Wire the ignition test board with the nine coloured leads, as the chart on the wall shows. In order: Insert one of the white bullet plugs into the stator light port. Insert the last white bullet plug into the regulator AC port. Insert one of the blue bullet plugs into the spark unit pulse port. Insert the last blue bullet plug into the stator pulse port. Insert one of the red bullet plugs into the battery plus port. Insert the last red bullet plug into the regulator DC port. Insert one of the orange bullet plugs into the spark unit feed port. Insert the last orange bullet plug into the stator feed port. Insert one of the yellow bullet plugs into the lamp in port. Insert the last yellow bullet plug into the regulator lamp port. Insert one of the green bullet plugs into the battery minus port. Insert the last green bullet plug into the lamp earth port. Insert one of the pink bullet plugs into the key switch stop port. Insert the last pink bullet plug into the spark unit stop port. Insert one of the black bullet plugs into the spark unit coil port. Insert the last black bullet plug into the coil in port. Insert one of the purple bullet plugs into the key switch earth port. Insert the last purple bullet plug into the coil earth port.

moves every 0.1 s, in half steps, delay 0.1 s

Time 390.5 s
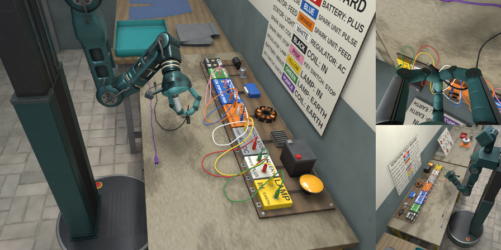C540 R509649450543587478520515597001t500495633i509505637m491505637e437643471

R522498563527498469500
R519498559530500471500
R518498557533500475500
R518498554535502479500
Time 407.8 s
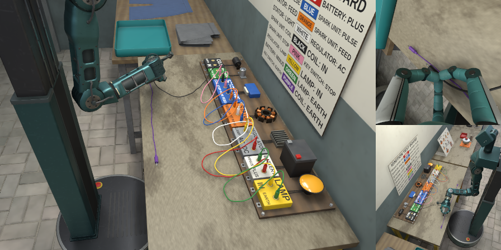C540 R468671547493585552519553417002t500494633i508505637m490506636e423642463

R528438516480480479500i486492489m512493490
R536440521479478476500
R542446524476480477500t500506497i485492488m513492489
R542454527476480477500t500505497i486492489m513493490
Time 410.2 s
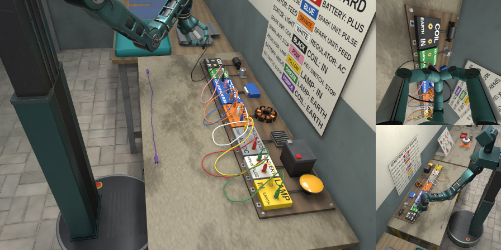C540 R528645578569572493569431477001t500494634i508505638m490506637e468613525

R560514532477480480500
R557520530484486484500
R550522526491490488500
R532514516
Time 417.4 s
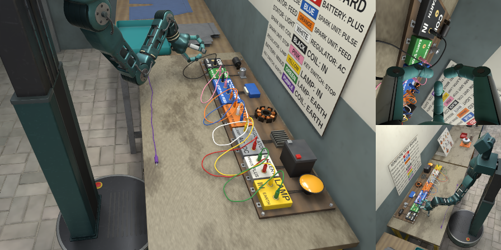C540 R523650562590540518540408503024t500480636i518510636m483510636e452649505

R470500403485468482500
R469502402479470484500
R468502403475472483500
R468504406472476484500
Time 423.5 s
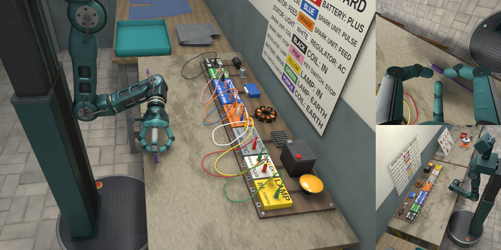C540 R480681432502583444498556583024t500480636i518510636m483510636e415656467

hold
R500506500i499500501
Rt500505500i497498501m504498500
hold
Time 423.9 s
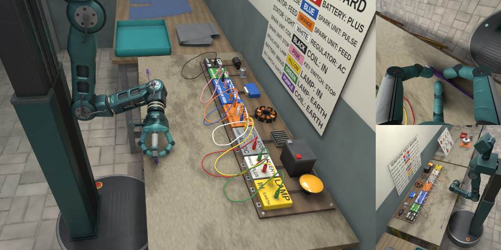C540 R480684431502583444497556583023t500480636i517510636m483510636e414656467

Ri496498500
R501506498t500504500i496498500m504498500
Rt500504500i496498500m504498500
Rt500504500i496498500
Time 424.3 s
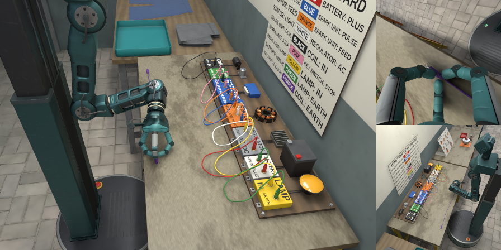C540 R480684431502583445497555583013t500486636i513508636m487507636e414656467

Rt500499500i496498500m504498500
Ri500500501m504498500
Rt500503498i496498497m504498497
hold
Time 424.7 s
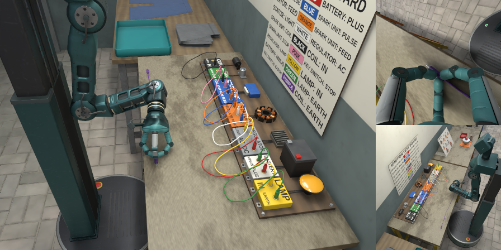C540 R480684431502583444497556583009t500486636i511506637m490506637e414656467

R501500498t500505498i495497496m504497496
R501490498i494497496m506497496
R501480498i493496495m507496495
R500474500m508496494
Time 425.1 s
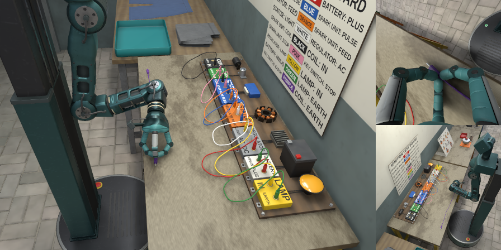C540 R480683431502583444497556583006t500490634i511506636m490506636e415656467

R500470500t500502499i492496494
R500468500i491496494m509496493
R500472500t500503498i490495493m509495492
Ri490495493m510495492
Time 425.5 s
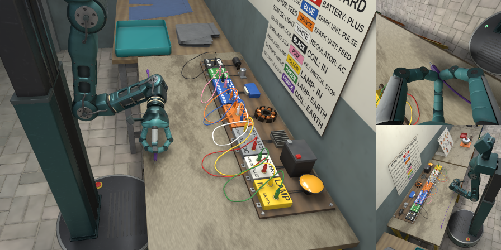C540 R480677431502583444497556583005t500491634i510506636m491505636e416657468

Ri489495492m511495491
Rt500504498i489494492m511494492
Rt500505498m511493491
R502484504502504497500i488493491m512493491
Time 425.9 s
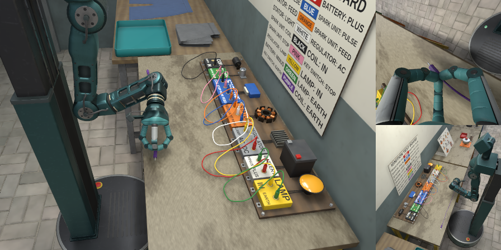C540 R480676431502583444497556583002t500493632i510506636m491505636e416657468

R504456509504508493500t500505497i487492489m513492489
R510430522505506491500t500506497i486492489m514492488
R518418540504500489500i485492488m515491488
R527422557500488488500t500507496i485491487m516491487
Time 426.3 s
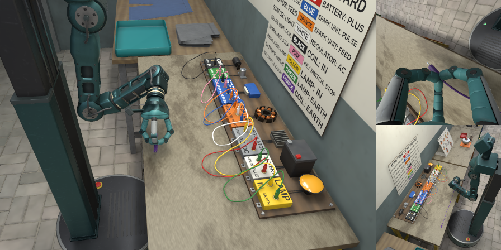C540 R482666434504584446503554584002t500494632i509505636m491505636e424658468

R534434570494476487500
R539448577490470485500t500508495i483490485m517490485
R542462584492468482500
R544474585499470477500
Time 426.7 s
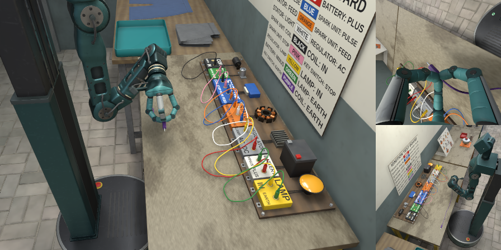C540 R489653448522580445495557582001t500494633i509505637m491505637e432658470

R542482584508472474500
R538488579513474473500
R532492573516478472500
R528496564520482470500
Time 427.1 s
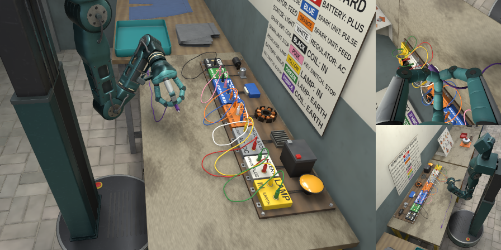C540 R498649465546577455489555583001t500494633i509505637m491505637e434658472

R523500557524486470500
R521502549526490471500
R520502546527492474500
R517504542528494475500
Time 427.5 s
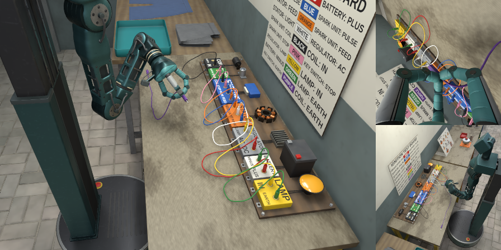C540 R504648477565571472493543590001t500494633i509505637m491505637e433658471

R517504539530494476500
R515502538532496477500
R514500536533498478500
R512502535534498480500
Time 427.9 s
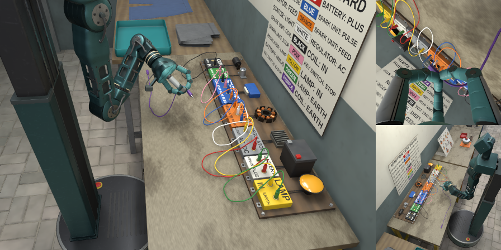C540 R507649486577562488495524597001t500494633i509505637m491505637e431658468

R512502535535500483500
R512500535536500486500
R512500535537502487500
R512500532538502490500
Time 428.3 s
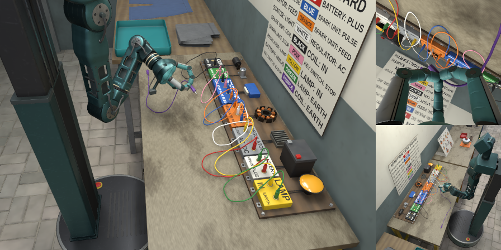C540 R510649494584554503497500600001t500494633i509505637m491505637e431658467

R512500532538502490500
R512500532539502492500
R510500531540504495500
R510498531539504497500
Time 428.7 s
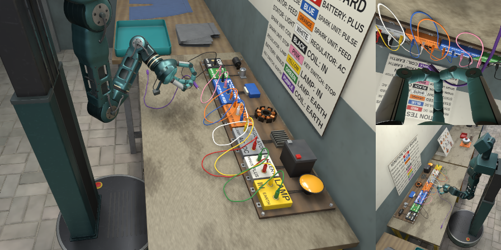C540 R513649501588546515498472596001t500494633i509505637m491505637e431658468

R511498534538504498500
R511498534538504501500
R511498534538504501500
R511498534539504504500
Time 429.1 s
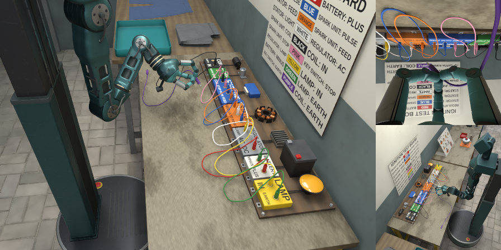C540 R515648508589539523501447585001t500494633i509505637m491505637e432658470

R511498536538502506500
R513496537538502506500
R514496540537502507500
R516494544538502510500
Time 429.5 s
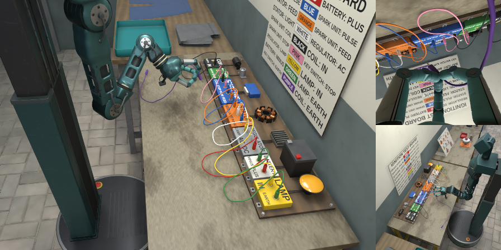C540 R518647516588535531505426567001t500494633i509505637m491505637e435658473

R518494549538500510500
R521492556537502512500
R526494563536506514500
R532494573534510513500
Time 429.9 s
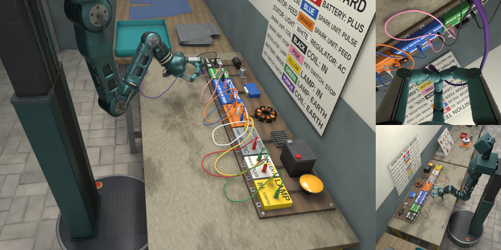C540 R522646526587532538512412545001t500494633i509505637m491505637e442657479

R537498585531516515500
R538500595528520516500
R541498602526524519500
R541500602522524522500
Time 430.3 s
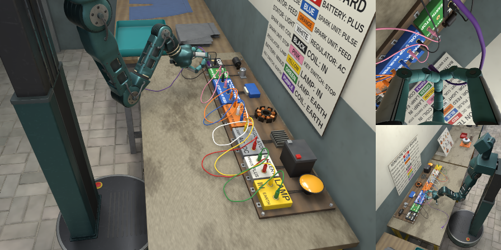C540 R529646544588533534526406523001t500494633i509505637m491505637e452653493

R540506599516524525500
R536518590509522528500
R534532577503520532500
R531544559496516532500
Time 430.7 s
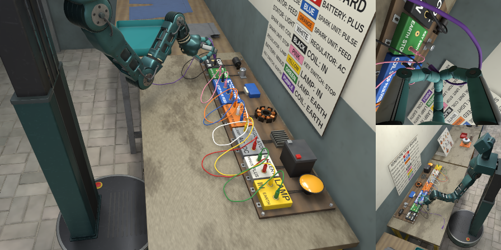C540 R537648563586546523546411508001t500494633i509505637m491505637e464642510

R527552541488510533500
R525554526488506530500
R523554513491502525500
R515544506494500515500
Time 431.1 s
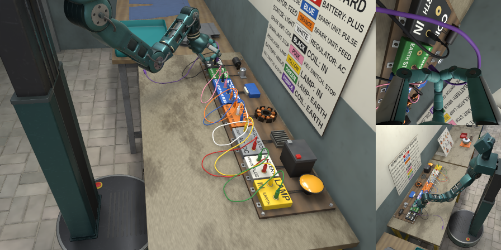C540 R543660571576564512564423509001t500494633i509505637m491505637e472632518

R506522501496500507500
hold
hold
hold
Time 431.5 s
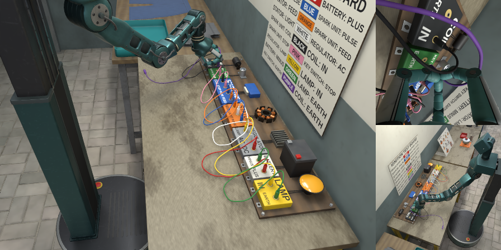C540 R544664572572568511567427511001t500494633i509505637m491505637e473631519

hold
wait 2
R498502499
hold
hold
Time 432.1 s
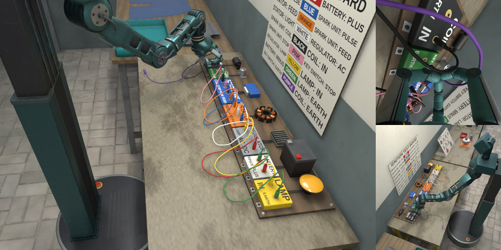C540 R544664571572568511567427511001t500494633i509505637m491505637e473631519

hold
R498500499502500492500
R496502500503500486500
R496506500
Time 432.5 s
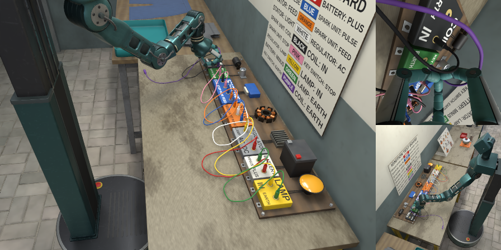C540 R543664571575565512564424510001t500494633i509505637m491505637e471633518

R500508500501500494500
R502510501
R500512500
R500512500499500502500
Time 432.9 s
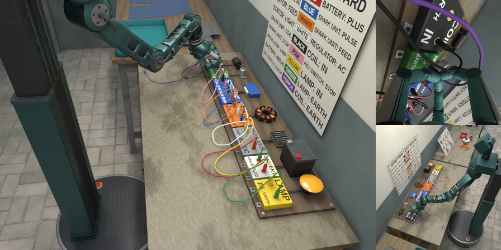C540 R543666572577563512562422509001t500494633i509505637m491505637e470634517

R498512499
R498514499
R498516499499500502500
R500516500
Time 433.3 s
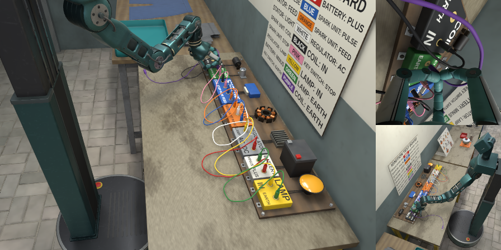C540 R543668571577563512562422510001t500494633i509505637m491505637e470635517

hold
hold
hold
R498512499
R498516499498498503500
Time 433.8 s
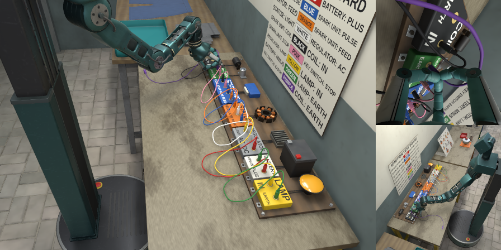C540 R543668572577563512562422509001t500494633i509505637m491505637e470635517

R497522498497498505500
R498528496
hold
R499524497
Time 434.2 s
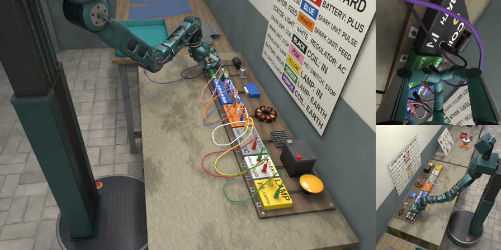C540 R543670571576564512563423510001t500495633i509505637m491505637e470635516

R502510501499500502500
R502502501501502498500
R502500501
Rt500508495i482490484m518490484
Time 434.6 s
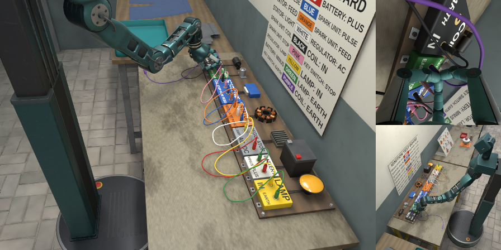C540 R543670572577563512562422509001t500495633i509505637m491505637e470635516

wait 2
Rt500506496i484491486m516491486
Rt500498499i493496492m507496492
Rt500489503i504502498m496502498
Rt500486504i508505499m492505499
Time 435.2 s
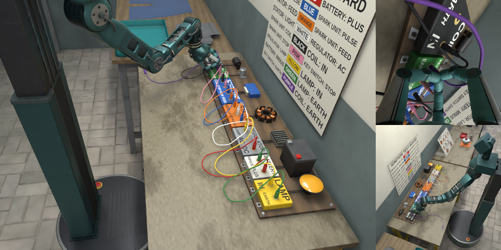C540 R543670572577563512562422509003t500492633i510506636m491505636e470635516

Rt500487504i509505500m491505500
Ri508505501
Ri506503501m497501501
Rt500496501
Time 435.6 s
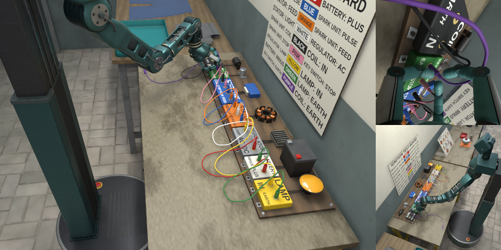C540 R543669572577563512562422509023t500482635i519511636m483510636e470635516

R488494498499500502500
R466476495500500504500t500496502
R448460494507506504500i500500501
R446454494518514501500t500501500i498499500
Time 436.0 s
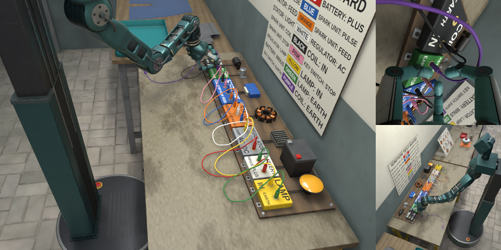C540 R538665571575564512564424507028t500478637i520512637m482510637e468637516

R449458492527520501500i497498500
R455462495533522503500
R461466496534522505500t500501500
R463470497533518507500
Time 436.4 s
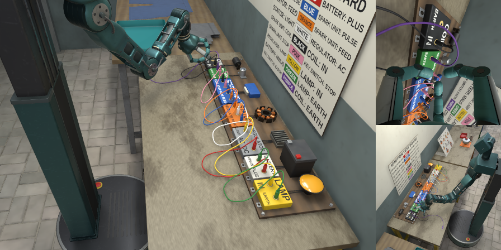C540 R528657570576563515565426481024t500480637i518510637m482510637e463641512

R463472497533516512500
R463476497532514516500
R464478498532514521500
R464482498528514523500
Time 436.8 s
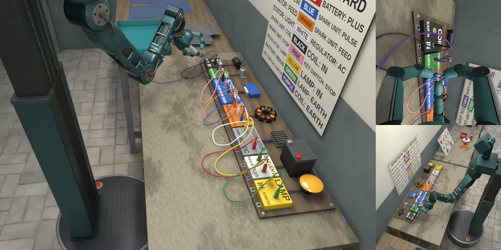C540 R520651570571567522569440459024t500480637i517510637m482510637e461644508

R463484497526512527500
R461490496524510530500
R459494495521510532500
R458496497518510533500
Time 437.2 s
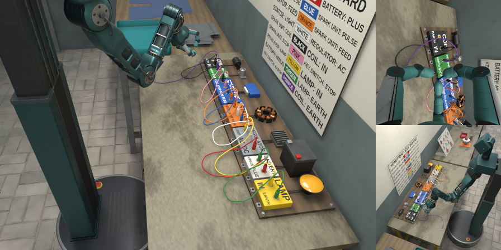C540 R511649569559576529575463444024t500480637i517510637m482510637e461645506

R458498497514510536500
R456502496511508536500
R454504497507508536500
R449506496503508539500
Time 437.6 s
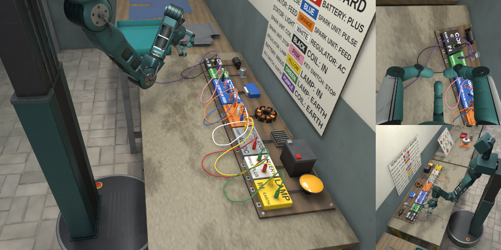C540 R501650569540586532577488437024t500480637i517510637m482510637e462646504

R446506494501510539500
R441508494497510537500
R436508496495510536500
R429510496497512537500
